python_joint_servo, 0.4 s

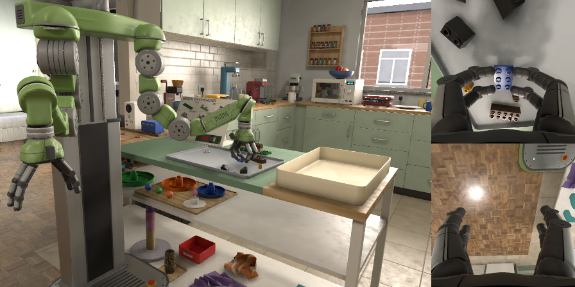R joints 36 -38 89 67 109 161 -17, 353 -394 96, 0 0 -100, 0 100 0, 126, tips 18 -74 147, 18 74 147, -18 74 147, -18 -74 147. L joints 37 -1 37 81 106 164 59, 411 447 30, 0 -1 -100, -98 17 0, 26, tips 18 21 130, 18 -20 130, -18 -20 130, -18 21 130. Torso joints 666. Base. Camera 1162 -743 407, -59 78 -21, 79 61 3
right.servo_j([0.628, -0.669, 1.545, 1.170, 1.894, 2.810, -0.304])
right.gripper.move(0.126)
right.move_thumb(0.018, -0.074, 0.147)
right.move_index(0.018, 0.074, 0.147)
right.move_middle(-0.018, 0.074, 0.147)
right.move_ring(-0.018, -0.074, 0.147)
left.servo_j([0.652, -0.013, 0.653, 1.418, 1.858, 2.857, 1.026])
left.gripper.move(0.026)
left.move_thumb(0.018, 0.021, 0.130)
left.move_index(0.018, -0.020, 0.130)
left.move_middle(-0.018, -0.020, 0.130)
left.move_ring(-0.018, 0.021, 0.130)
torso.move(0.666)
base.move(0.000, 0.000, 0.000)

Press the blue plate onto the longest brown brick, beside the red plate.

left.servo_j([0.759, 0.016, 0.757, 1.272, 1.892, 2.820, 0.739])
left.gripper.move(0.011)
left.move_thumb(0.018, 0.012, 0.126)
left.move_index(0.018, -0.007, 0.124)
left.move_middle(-0.018, -0.007, 0.124)
left.move_ring(-0.018, 0.008, 0.124)
